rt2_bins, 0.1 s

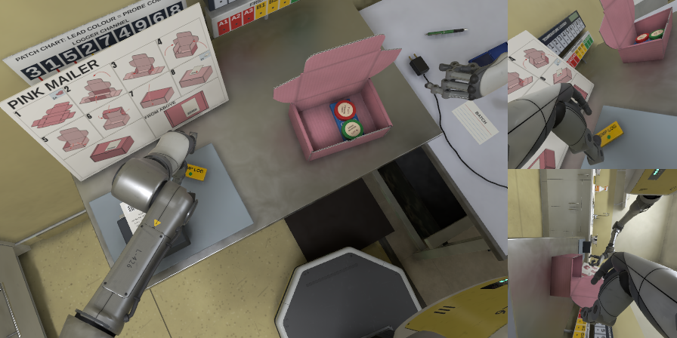R 530 -258 147, 69 50 -52, -47 86 20, 31, tips 13 18 134, 17 84 135, 7 47 80, -11 43 72. L 569 338 82, 1 -2 -100, -79 61 -1, 27, tips 15 -20 124, 17 -79 123, 7 -47 79, -11 -43 71. Base. Camera 260 298 975, 26 -10 -96, -37 -93 0

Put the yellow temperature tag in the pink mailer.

0 128 128 128 128 128 128 177 128 128 128 128 128 128 128 128 128 128 128 128 128 128 125 128 128 128 188 128 127 128 127 126 129 128 128 128 128 128 128 128 128 128
